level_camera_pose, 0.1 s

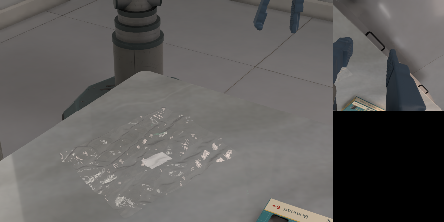R 291 488 1209, 3 100 0, 100 -3 -3, 67. Camera 1127, 0 51 86, 100 0 0
R573622552503600500600497497067

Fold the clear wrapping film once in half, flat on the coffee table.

R561621542504600499599496485067
